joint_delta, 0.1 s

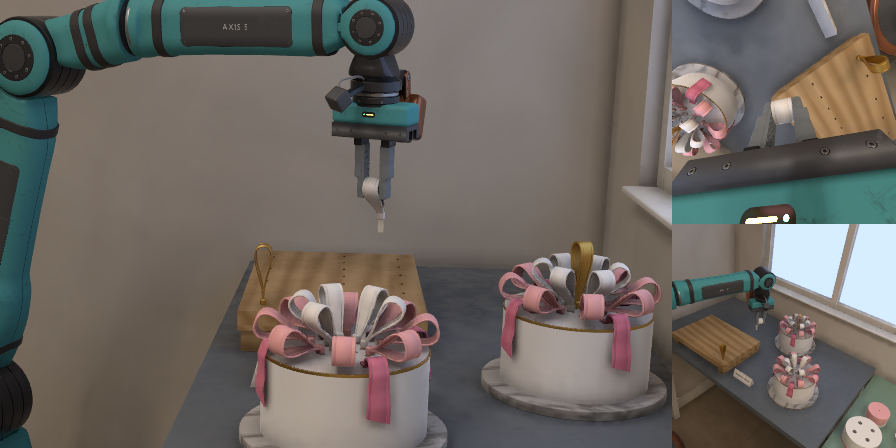R joints 40 9 79 2 92 -86, 588 -435 260, 2 2 -100, -72 69 0, 21. Base. Camera 38 -1865 521, 32 93 -20, 95 -32 3

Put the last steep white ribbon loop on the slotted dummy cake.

R566534457491511298497 B500500500
